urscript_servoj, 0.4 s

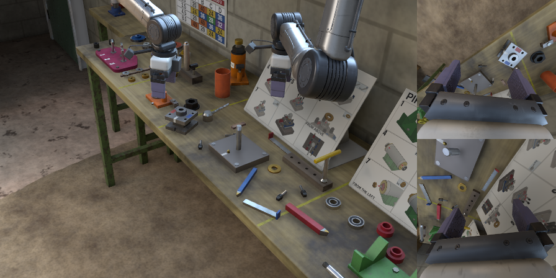R joints -25 8 -46 117 -13 -94 113, 129 -29 219, 0 0 -100, 93 37 0, 94. L joints -16 57 -89 124 -14 -72 32, -66 251 205, -3 6 -100, 89 45 0, 94. Torso joints 710. Base. Camera -926 -631 818, 64 53 -55, 64 -77 -1
servoj([-0.4362, 0.1399, -0.8090, 2.0452, -0.2182, -1.6414, 1.9714]) # right
rq_move(0) # right
servoj([-0.2764, 0.9890, -1.5592, 2.1709, -0.2485, -1.2509, 0.5543]) # left
rq_move(0) # left
set_torso([0.710])
set_base([0.000, 0.000, 0.0000])

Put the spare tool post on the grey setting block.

servoj([-0.4368, 0.1402, -0.8097, 2.0452, -0.2196, -1.6414, 1.9719]) # right
servoj([-0.2766, 0.9883, -1.5593, 2.1710, -0.2480, -1.2519, 0.5542]) # left
set_base([0.007, 0.025, -0.1680])
